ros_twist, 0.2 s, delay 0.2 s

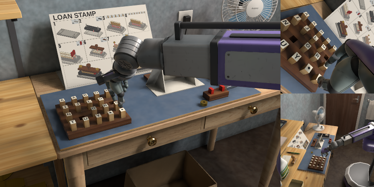R 583 381 94, 2 -14 -99, 99 15 0, 11, tips 15 27 122, 15 68 123, 7 36 87, -9 31 79, -18 32 70. Base. Camera -160 612 566, 80 -33 -50, -38 -93 1

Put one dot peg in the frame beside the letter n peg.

twist: {linear: {x: -0.001, y: 0.003, z: -0.002}, angular: {x: 0.00, y: 0.00, z: 0.00}}
gripper: {position: 0.010}
thumb: {thumb_x: 0.000, thumb_y: 0.000, thumb_z: 0.000}
index: {index_x: 0.000, index_y: 0.000, index_z: 0.000}
middle: {middle_x: 0.000, middle_y: 0.000, middle_z: 0.000}
ring: {ring_x: 0.000, ring_y: 0.000, ring_z: 0.000}
little: {little_x: 0.000, little_y: 0.000, little_z: 0.000}
cmd_vel: {linear: {x: 0.000, y: 0.000}, angular: {z: 0.00}}
